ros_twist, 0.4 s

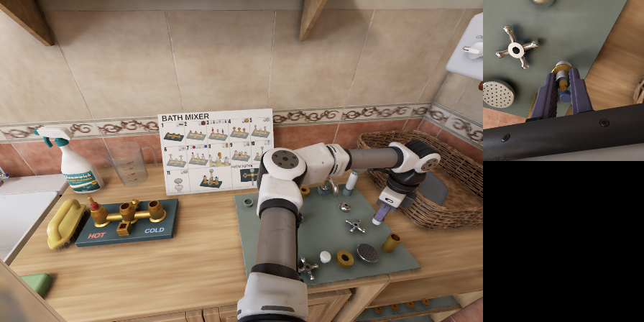R 819 -145 944, 0 0 -100, 94 -34 0, 17. Base. Head 28 37. Camera 247 40 1472, 70 37 -61, 47 -88 0

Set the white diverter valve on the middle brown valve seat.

twist: {linear: {x: -0.098, y: 0.196, z: 0.073}, angular: {x: 0.00, y: 0.00, z: 0.00}}
gripper: {position: 0.000}
cmd_vel: {linear: {x: 0.000, y: 0.000}, angular: {z: 0.000}}
head: {pan: 0.00, tilt: 0.00}
